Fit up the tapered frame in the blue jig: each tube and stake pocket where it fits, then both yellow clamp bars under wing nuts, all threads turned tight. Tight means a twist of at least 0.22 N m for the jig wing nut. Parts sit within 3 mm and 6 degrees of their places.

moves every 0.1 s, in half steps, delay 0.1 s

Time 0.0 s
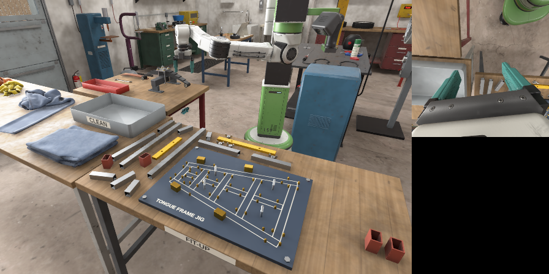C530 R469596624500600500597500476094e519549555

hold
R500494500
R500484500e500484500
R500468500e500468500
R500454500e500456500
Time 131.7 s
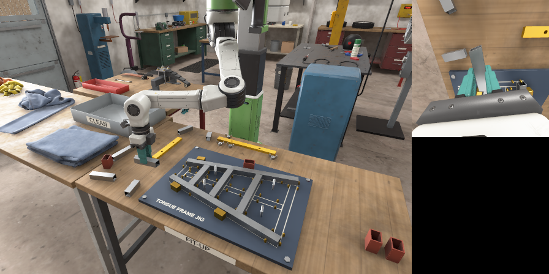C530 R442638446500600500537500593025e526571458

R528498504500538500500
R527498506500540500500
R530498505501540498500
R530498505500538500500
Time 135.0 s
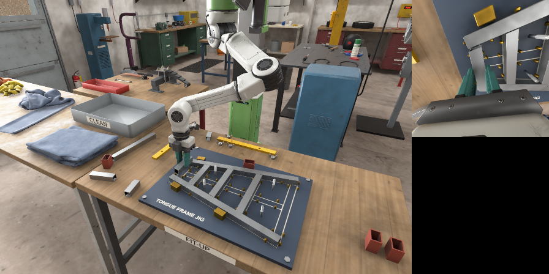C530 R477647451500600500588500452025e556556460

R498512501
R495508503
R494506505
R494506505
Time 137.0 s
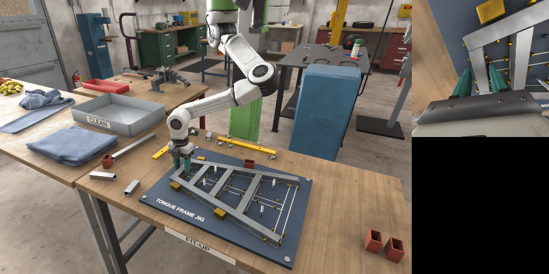C530 R476655452500600500588500452041e554561460

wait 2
R500488500
R500472500
R494448505e507476496
R483430514
R457434533500502500500
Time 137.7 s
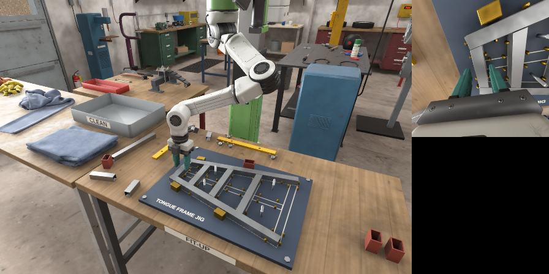C530 R476649452500600500588500452041e555558460

R433450551500504500500
R417472563500504500500
R414486567500504500500e418518482
R412496568502504501500e412528489
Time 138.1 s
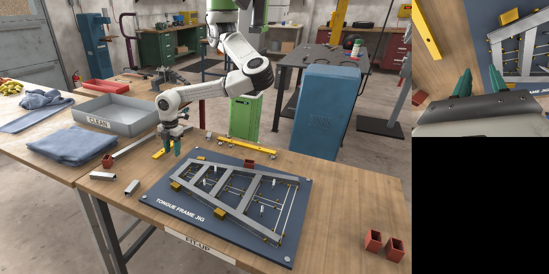C530 R464639461500600499587500450041e545554456

R412498568500504500500e409526492
R412498566500504500500e403524497
R414500567500504500500e401522503
R413500569500504500500e400520508
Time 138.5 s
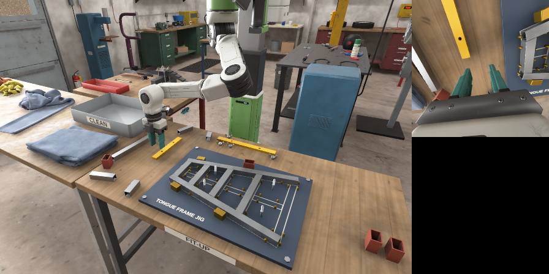C530 R445638475500600500585500448041e526560454

R412500568500504500500e398518514
R412500568499504502500
R414502567499504502500
R419502564500504500500
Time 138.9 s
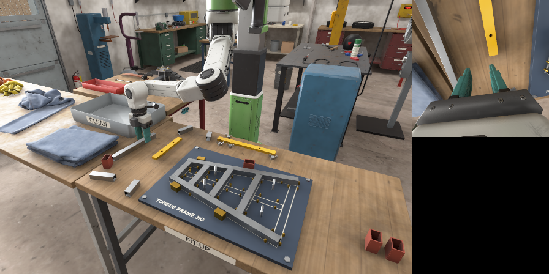C530 R427638489500600500584500445041e505563457

R425506557502504501500
R441512545
R459516532e457518525
R478512517
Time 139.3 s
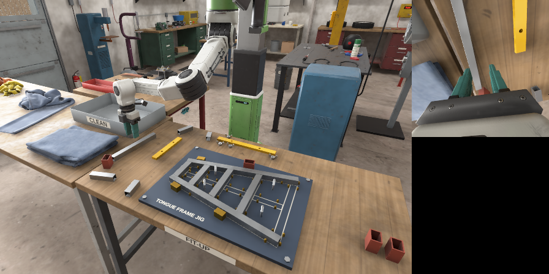C530 R413639500500600500582500443041e487565463

R492508506
R498504501500502500500
hold
hold
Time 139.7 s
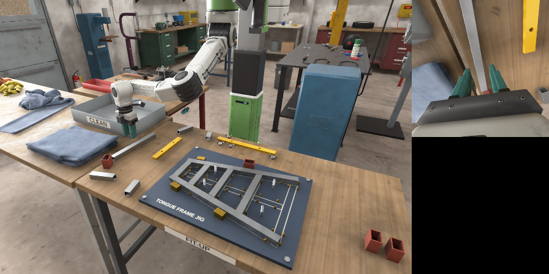C530 R409642503500600500582500443041e484567465

hold
R503506505
R505514512
R508530521
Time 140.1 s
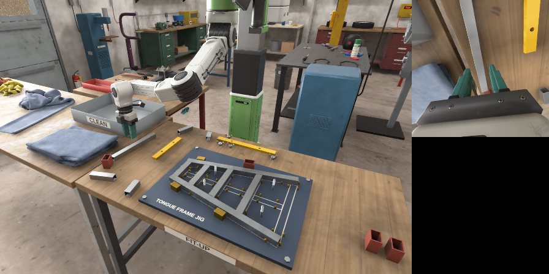C530 R409643504500600500582500443041e484567465

R509544526
R506554521
R503552511499502502500
R503544505
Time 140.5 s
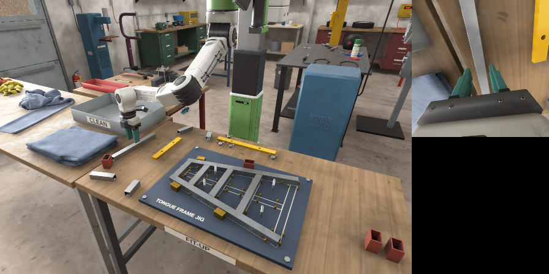C530 R410652508500600500582500443041e483572467

R501534502500500500500
R500520500
hold
hold
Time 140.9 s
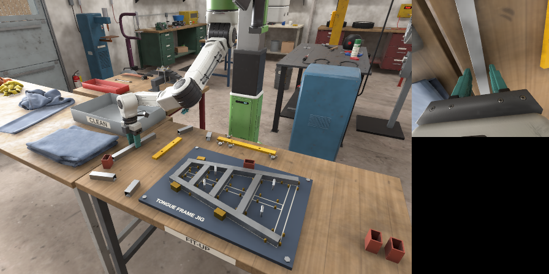C530 R411658508500600500582500442041e483575469

hold
R499500502500500500460
hold
hold
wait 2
